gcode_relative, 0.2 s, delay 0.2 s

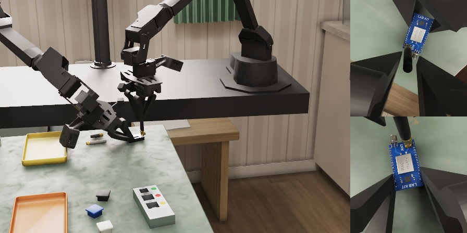R 380 66 811, -22 62 -75, 93 37 3, 24. L 372 102 864, 0 1 -100, -92 -40 -1, 16. Camera 1590 52 1331, -93 10 -36, 11 99 -1

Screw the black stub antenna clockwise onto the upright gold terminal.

T1 G91 G1 X0.0 Y0.0 Z0.0 A0.0 B0.0 C0.0 S20.0
T2 G91 G1 X0.0 Y0.0 Z0.0 A0.0 B0.0 C-0.1 S2.8
